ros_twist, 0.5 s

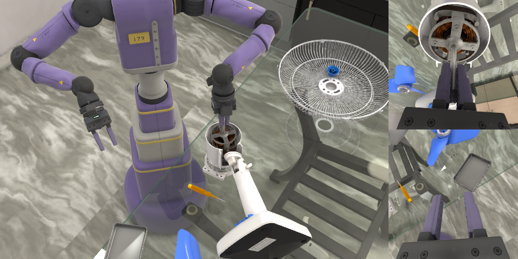R 389 -160 290, 77 26 -58, 32 -95 0, 28. L 323 199 229, 19 2 -98, -6 100 1, 8. Camera 1139 -38 1259, -61 11 -78, 18 98 -1

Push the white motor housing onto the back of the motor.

right_twist: {linear: {x: 0.004, y: 0.003, z: -0.001}, angular: {x: 0.00, y: 0.00, z: 0.00}}
right_gripper: {position: 0.028}
left_twist: {linear: {x: 0.019, y: 0.017, z: 0.060}, angular: {x: -0.01, y: 0.16, z: -0.02}}
left_gripper: {position: 0.000}
